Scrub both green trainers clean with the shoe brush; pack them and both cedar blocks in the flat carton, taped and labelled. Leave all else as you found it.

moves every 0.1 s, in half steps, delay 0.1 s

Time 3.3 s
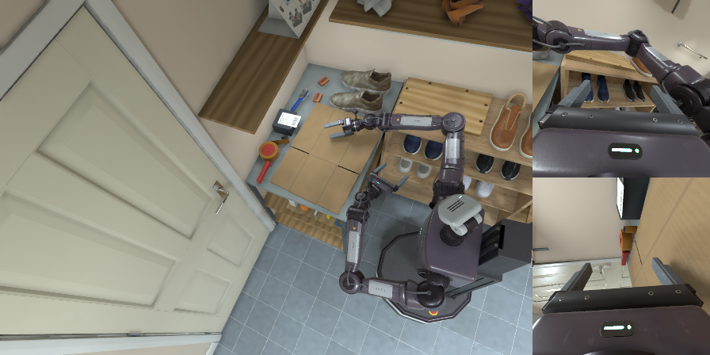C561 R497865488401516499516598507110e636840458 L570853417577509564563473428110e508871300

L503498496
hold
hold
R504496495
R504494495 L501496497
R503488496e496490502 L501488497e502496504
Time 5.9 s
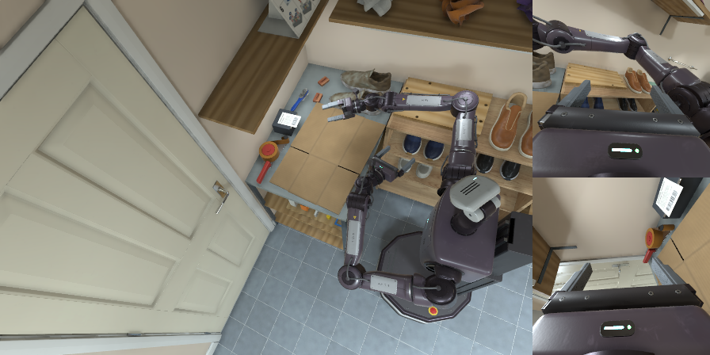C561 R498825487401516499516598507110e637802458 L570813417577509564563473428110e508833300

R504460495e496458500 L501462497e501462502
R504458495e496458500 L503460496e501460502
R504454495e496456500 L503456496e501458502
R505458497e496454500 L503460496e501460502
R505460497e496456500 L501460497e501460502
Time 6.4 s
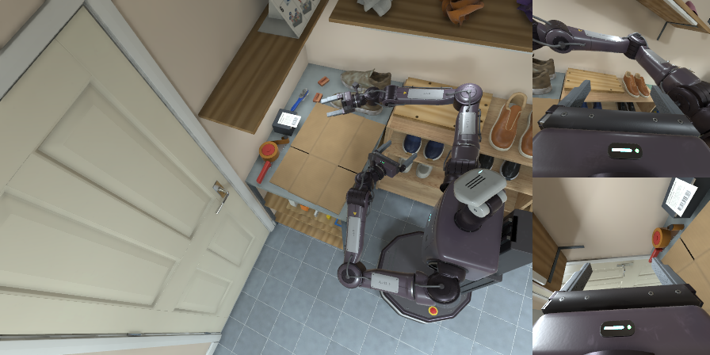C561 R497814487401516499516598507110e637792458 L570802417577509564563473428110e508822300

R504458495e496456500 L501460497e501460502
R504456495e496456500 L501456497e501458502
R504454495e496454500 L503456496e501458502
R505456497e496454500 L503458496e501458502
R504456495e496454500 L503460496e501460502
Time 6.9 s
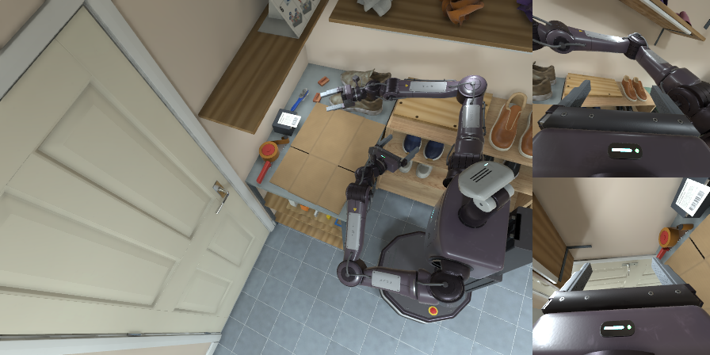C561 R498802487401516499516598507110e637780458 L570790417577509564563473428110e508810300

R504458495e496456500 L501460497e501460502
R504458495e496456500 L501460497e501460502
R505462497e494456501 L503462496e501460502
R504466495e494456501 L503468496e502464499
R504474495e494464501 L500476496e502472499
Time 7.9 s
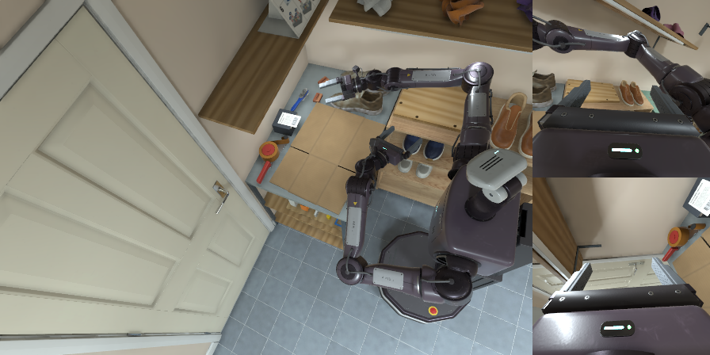C561 R497788487401516499516598507110e637765458 L570776417577509564563473428110e508795300

hold
hold
B502496503
L501498497 B505489510
B510479518
B514470526
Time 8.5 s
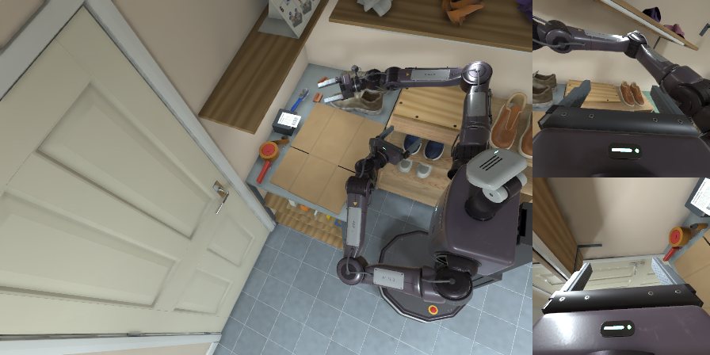C561 R495787487401516498516598508110e635764460 L569776418576508565564473428110e508795301

B518463532
B522458537
B524454540
B525451543
B525451543
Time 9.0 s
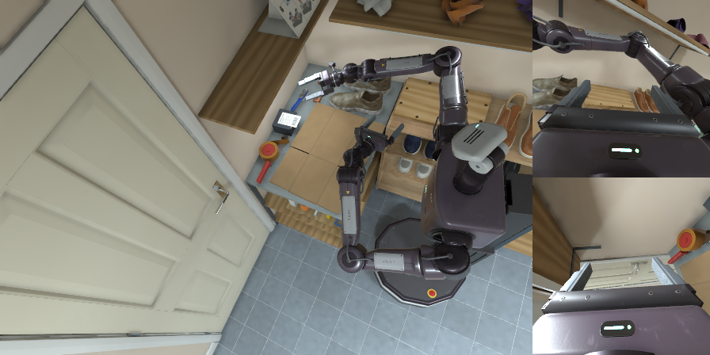C561 R473788495402516485515598509110e614764485 L554776436567509574573473437110e509795311

B524452542
B523455540
B521460536
B517466531
B513473524
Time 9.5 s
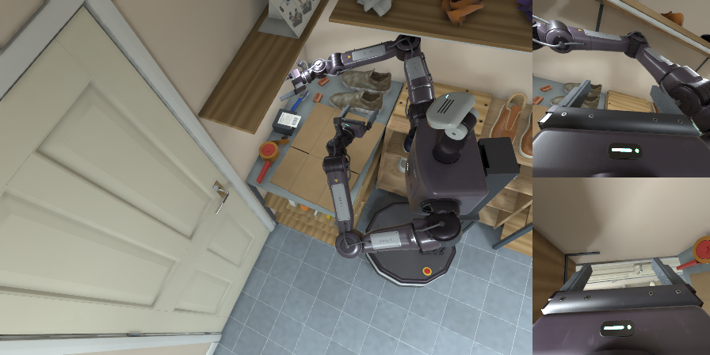C561 R443788500406516470513598512110e585764512 L534776454554509584582473450110e509795323

B509481517
B505490509
hold
hold
hold
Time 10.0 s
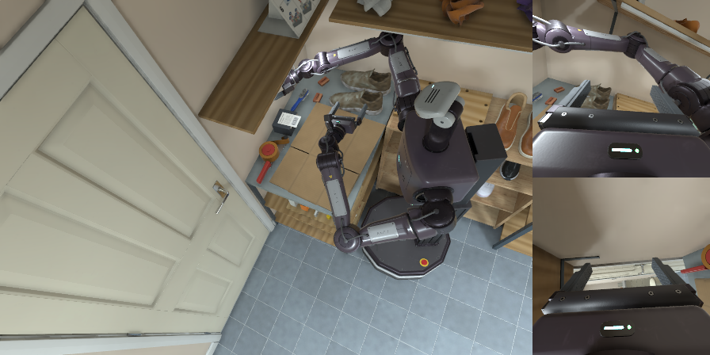C561 R433788499408516464512598513110e574765520 L526776459549509586585473454110e508795327

hold
hold
hold
hold
hold
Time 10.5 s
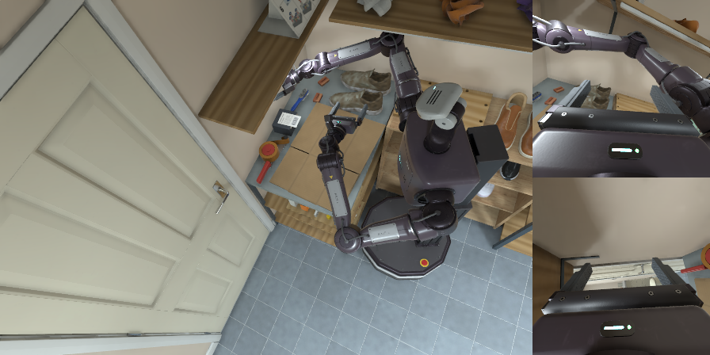C561 R433788499408516465513598512110e574764520 L526776459550509586585473454110e508795327

hold
hold
R506498503501504502460 L497502495501498497500
R507498512501508506460 L492506489502496492500
R506498524501514511460 L483512477507492483500
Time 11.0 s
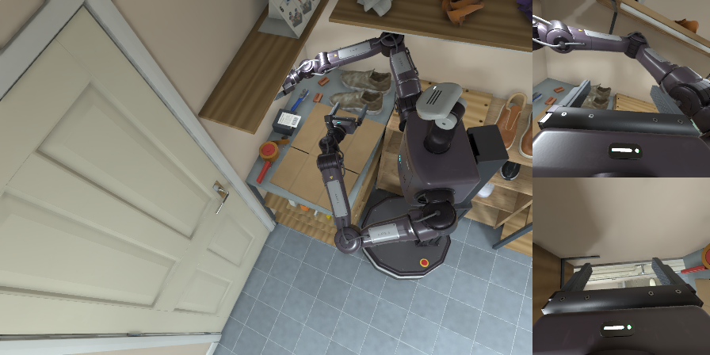C561 R433788499407516466512598513110e574765520 L525776458549508587585472455110e509796327

R507498535501520515500 L472516465510488476500
R510498544501526520460e518582504 L459524454512484468500
R514502556501534522470e521600498 L448530446515482460500
R524512574502544524500 L438538436516478450500
R533522587502554521500 L428544425520474444500
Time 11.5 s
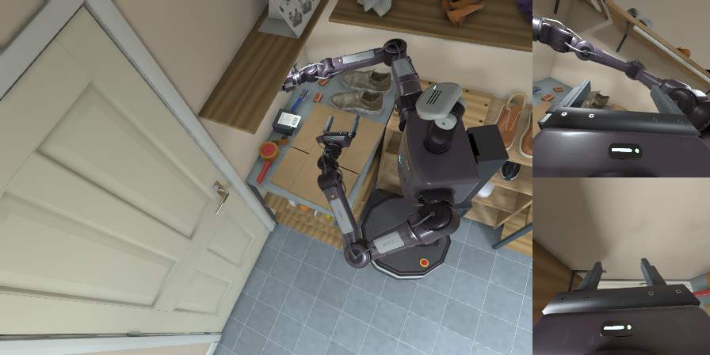C561 R434789511401501487499599512070e579783521 L515782448537488592580454462110e518813315

R544534590502560517500 L423550421522472440500
R553546590501562511500 L420550418522470440500
R562562585499564498500e504544486 L417552417522470440500
R565574579498564488500e495536487 L414556417521472439500
R566584567497560477500e486534487 L413558415521472439500
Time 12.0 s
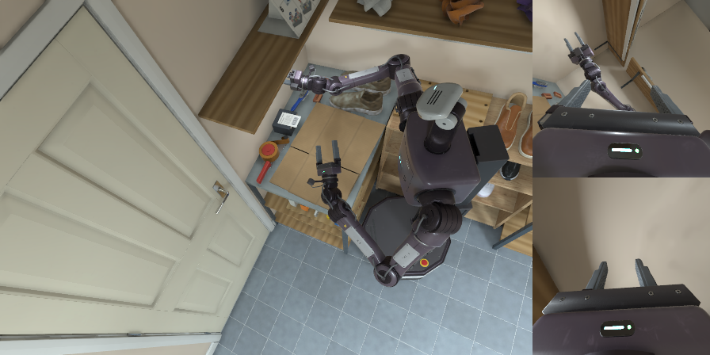C561 R446801536410490542497599516050e585800517 L493796427495459591554422468110e545834302

R564592556496556468500 L415558414523470438500
R560598545494552460500 L415560414523470438500
R555602539491548453500 L414560412522470440500
R544606531488542448500 L416562411522470440500
R535608527484534445500 L417564413521468439500
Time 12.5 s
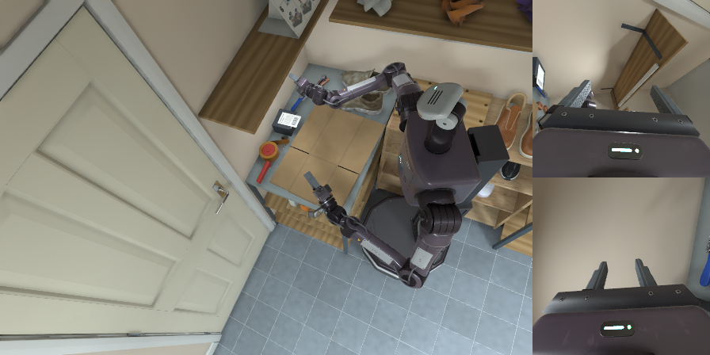C561 R463828552444518581536593504050e580808513 L469813403447459574512410459110e567842302

R526606522479528443500 L419566412521470439500
R519604519474522444500 L420566411521470439500
R509596516470516448500 L423568412521470439500
R501588511467510452500 L430566417521472441500
R497570506468506458500 L440558426518476449500
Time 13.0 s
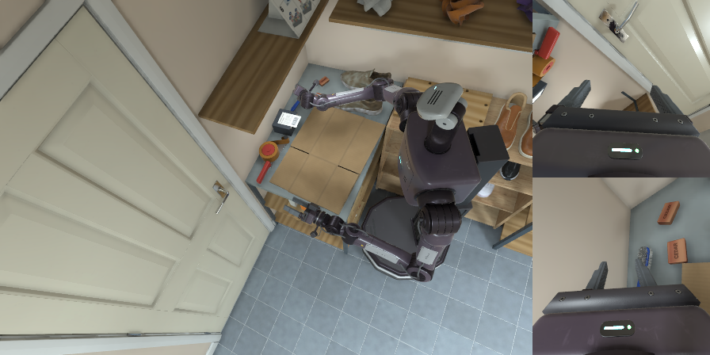C561 R468858559486555582576559473050e566821504 L446833378413490547475425439110e573845308

R495554503472502465500 L449550434515478456500
R495538503477498474500 L461538448511482465500
R496528500481498481500 L472530461508486473500
R499516498486498487500 L481520474506490481500
R501508497492498493500 L489510483503494489500
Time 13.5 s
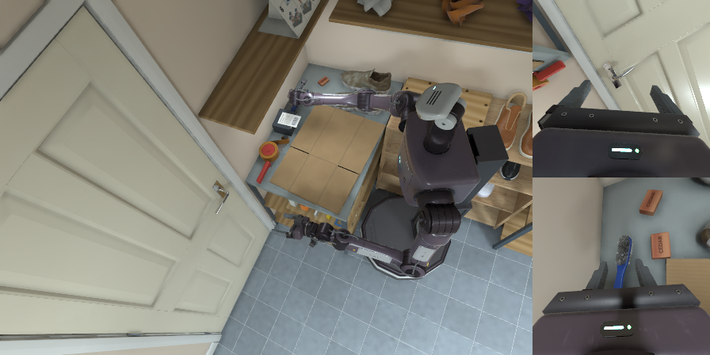C561 R466874560508575566589524462050e547821494 L432846362407521531463446424110e568846312

R502502499496500497500
R504498498 L503500496502500499500
L504498498
hold
hold
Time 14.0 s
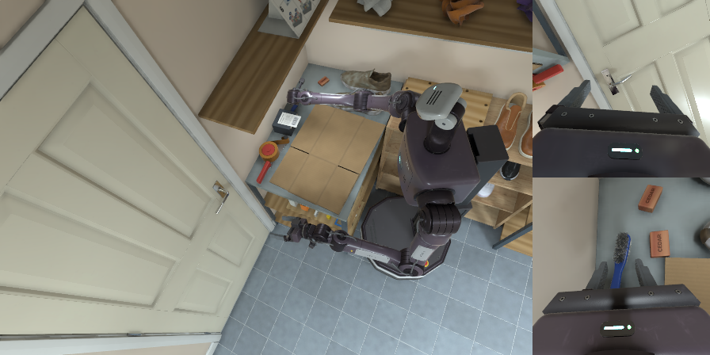C561 R466875560510577562590519461050e545820493 L431848360408525529462450422110e566846313

hold
R502496499
hold
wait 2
R504504503
R505514509
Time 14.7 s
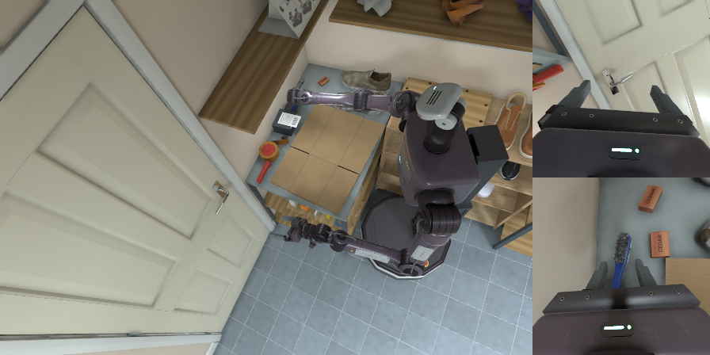C561 R466875561510577563590519461050e545820493 L431848360408525529462450422110e566846313

R507524517
R508532523
R508532523
R507526521
R507520517
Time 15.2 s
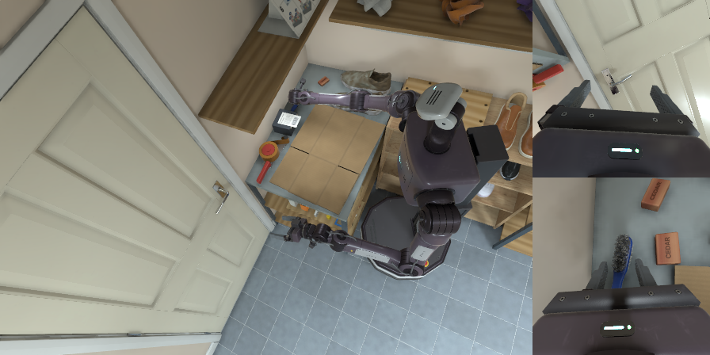C561 R467884567511577562590519461050e540817492 L431848360408525529462450422110e566846313

R507512510
R506504503
hold
hold
hold
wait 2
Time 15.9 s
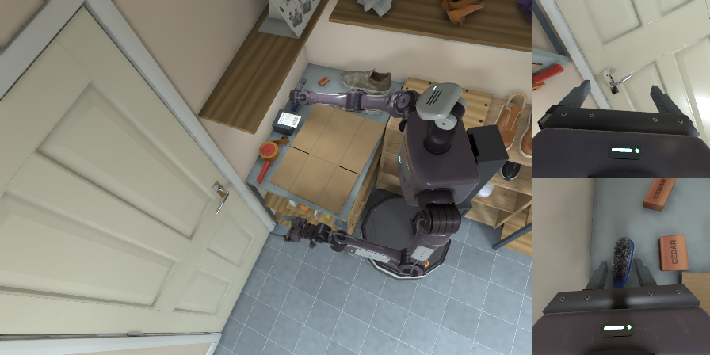C561 R467887569510577563590519461050e536814491 L431848360408525529462450422110e566846313

R506496494
hold
R506494494
hold
hold
R504496495500500500460
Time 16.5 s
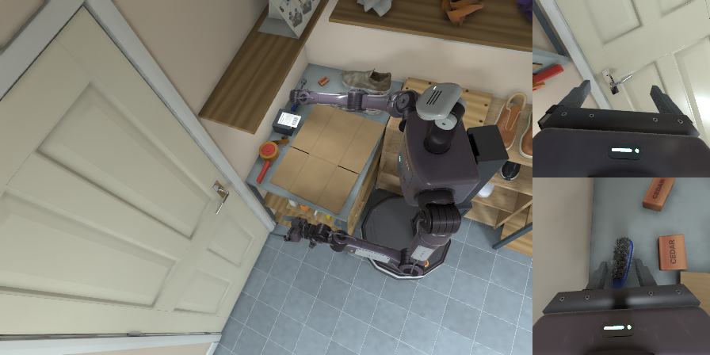C561 R468886569510577563590519461050e537815491 L431848360408525529462450422110e566846313

R504496495500500500460
R505498497500500500460
hold
R503496496500500500460
R504496495500500500490
R504496495500500500490
R505496497500500500490
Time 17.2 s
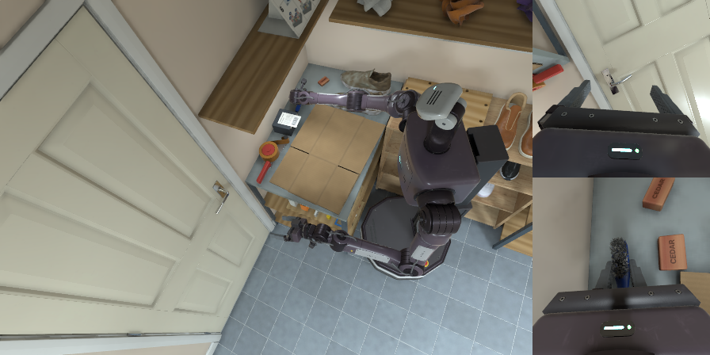C561 R468887569511577562590519461028e537815491 L431848360408525529462450422110e566846313

R504494495500500500490
R504486495
R507474496
R509454495
R512434493
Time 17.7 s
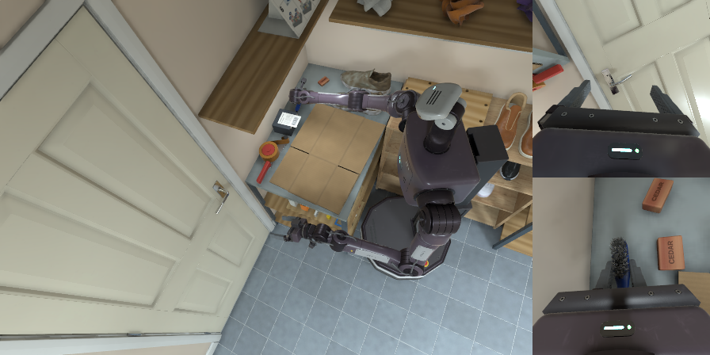C561 R468884569511577562590519461028e539816492 L431848360408525529462450422110e566846313

R516422491
R519418490
R532422483497498499500
R551432473493498499500
R573452463488496499500
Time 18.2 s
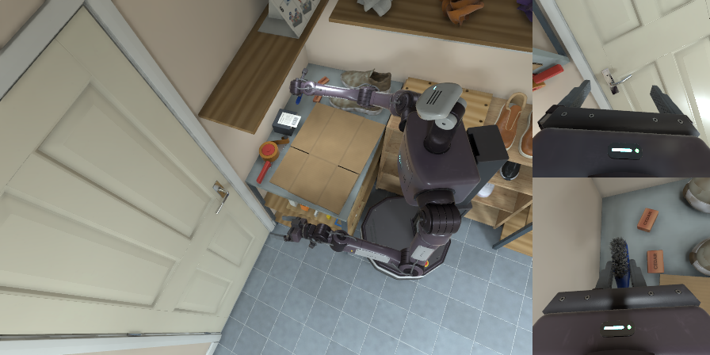C561 R472864566510578562591519462028e552820498 L431848360408525529462450422110e566846313

R589474454486494499500
R599486451485494497500
R601492450485496497500
R598494450485496497500e561546453
R598494450485494497500
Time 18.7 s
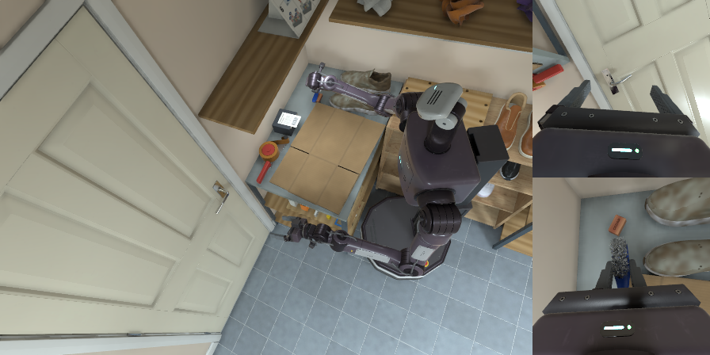C561 R496856555508585552593513465028e571835491 L431848360408525529462450422110e566846313

R599496451485494497500
R593498454485496497500
R577508458489498497500
R559516466495498498500
R541518478
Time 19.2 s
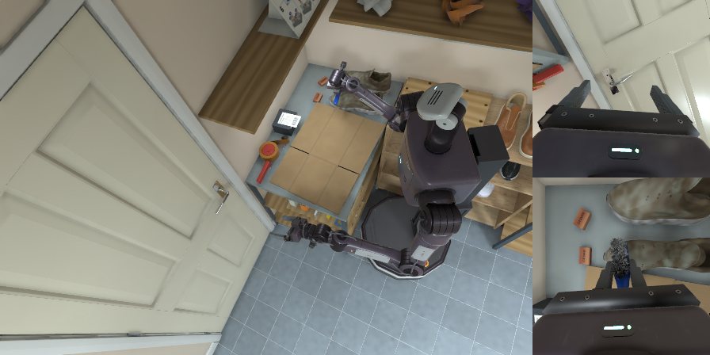C561 R521855543507591542594507468028e585845474 L431848360408525529462450422110e566846313

R525512487
R510506493
hold
hold
hold
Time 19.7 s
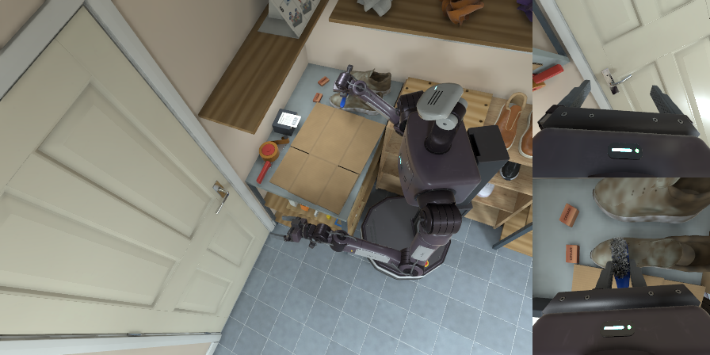C561 R527859540507591541595507468028e590846469 L431848360408525529462450422110e566846313

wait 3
R500500500
hold
hold
R501498497
hold
R503502496
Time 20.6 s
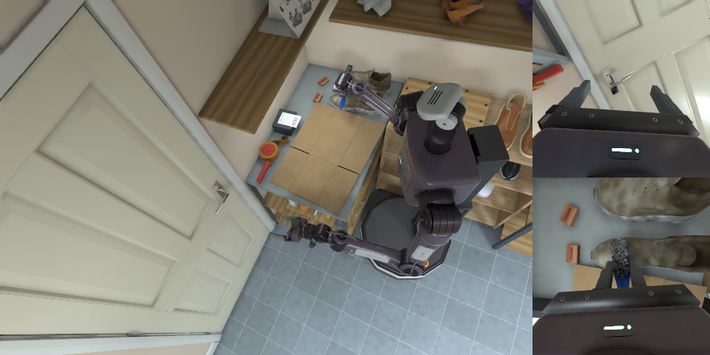C561 R527859540507591541595507468028e590846470 L431848360408525529462450422110e566846313

R505512497
R507522496
R504524495
R504520495
R505516497
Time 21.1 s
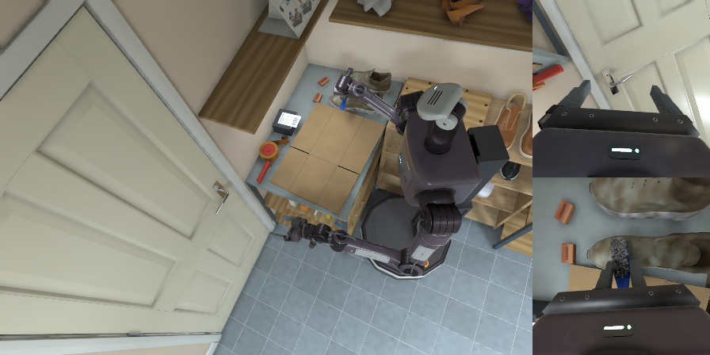C561 R527864540507591541595507468028e592846468 L431848360408525529462450422110e566846313

R496520502
R476526511
R457528521
R445528525
R444526526
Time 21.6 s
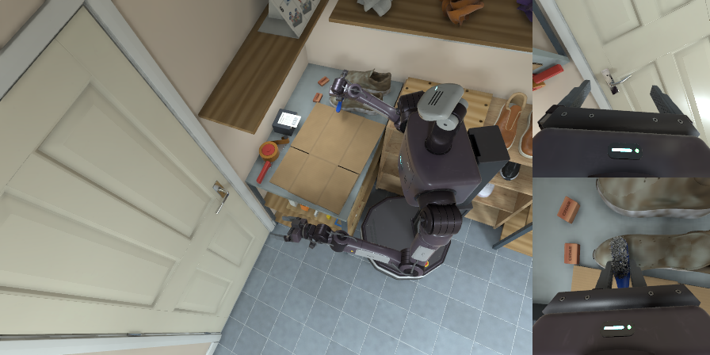C561 R521868543508590542595506468028e591845473 L431848360408525529462450422110e566846313

R446524522
R466512514
R511494494
R547482477
R569476468
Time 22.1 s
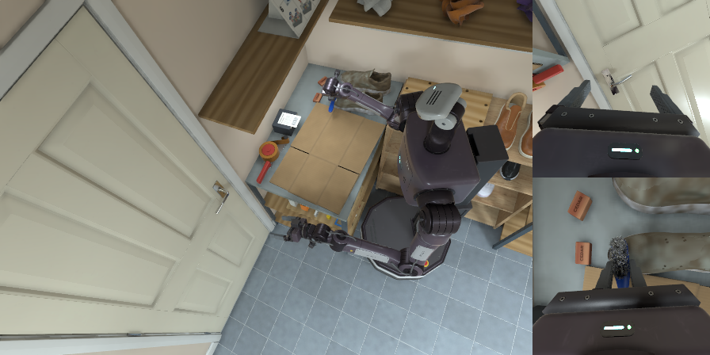C561 R514870546507591541595507469028e583843478 L431848361408525529462450422110e566846313

R571476467
R556484474
R526496488
R489512506
R462522518
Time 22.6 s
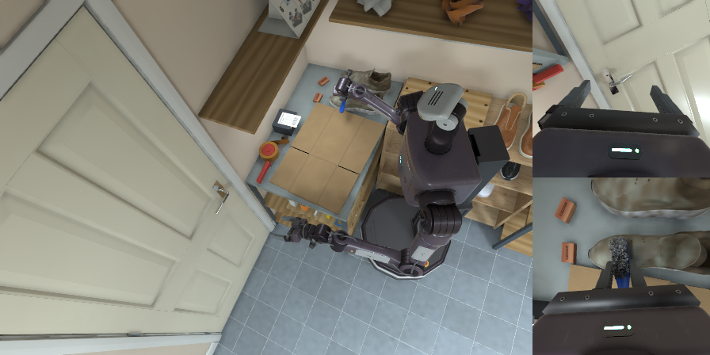C561 R526866540507591542595508469028e593846468 L431848360408525529462450422110e566846313

R445524525
R442524527
R444522526
R466512514
R509494495
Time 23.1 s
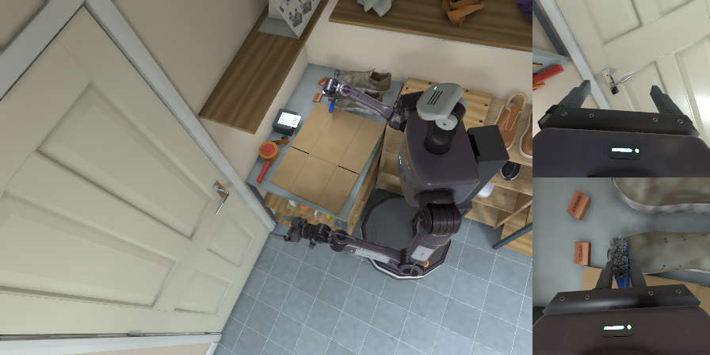C561 R512872547508591541595506468028e583843478 L431848360408525529462450422110e566846313

R545480478
R569474468
R571476467e545510465
R555484475e536504474
hold
